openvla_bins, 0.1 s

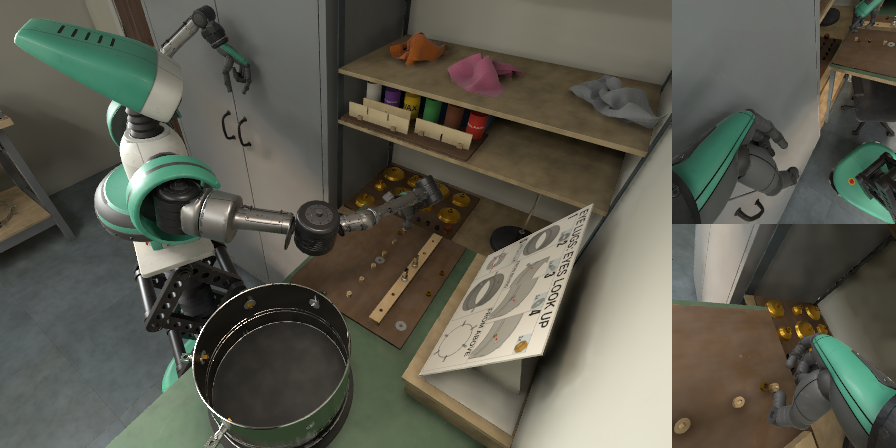R 208 -8 1148, -1 74 67, -15 -66 73, 21, tips 17 22 107, 17 71 108, 6 44 74, -10 40 66, -22 39 59. L -329 -447 1218, -16 90 40, -93 1 -38, 17, tips 15 -25 124, 15 -70 125, 7 -43 74, -10 -40 66, -21 -39 59. Base. Camera 833, 0 -73 -68

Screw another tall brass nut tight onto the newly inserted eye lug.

128 131 131 128 128 128 55 128 128 128 128 128 128 128 128 128 128 128 128 128 128 128 128 128 128 128 128 128 45 128 128 128 128 128 128 128 128 128 128 128 128 128 128 128 128 128 128
